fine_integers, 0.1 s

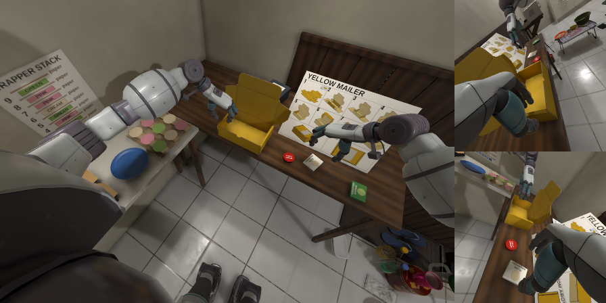R 617 -206 920, 1 1 -100, 52 85 1, 79, tips 21 8 154, 30 108 155, 6 108 155. L 670 246 890, 8 -2 -100, -13 99 -3, 38, tips 22 -29 153, 30 -87 154, 6 -87 154. Base. Camera 112 24 1522, 51 18 -84, 34 -94 0
61709,-20613,92013,8465,30193,139,7915,2122,819,15368,3009,10765,15483,583,10783,15482,66980,24583,88989,-1981,30514,-317,3784,2179,-2890,15261,2992,-8732,15402,632,-8695,15424,0,0,0

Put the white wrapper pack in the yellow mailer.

61708,-20612,91982,8468,30198,123,7949,2130,821,15366,3004,10790,15482,589,10807,15484,66330,25006,91184,-4440,30663,-403,3778,2192,-2862,15264,2989,-8739,15399,635,-8620,15422,1,-1,0
